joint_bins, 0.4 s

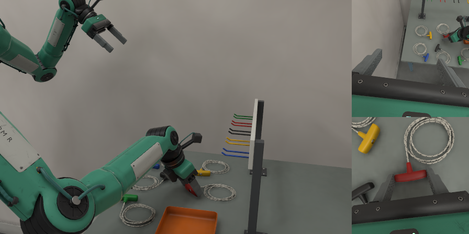R joints 36 19 -54 85 -158 68 35, 669 -72 22, 49 14 -86, 26 -96 -1, 64. L joints 36 55 -6 137 -113 93 13, 509 293 433, 67 -29 -68, -53 -83 -18, 110. Torso joints 737. Camera 353 -877 511, 30 91 -29, 95 -31 0

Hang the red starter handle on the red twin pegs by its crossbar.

143 133 113 137 133 142 97 126 128 128 128 128 128 128 128 255 128
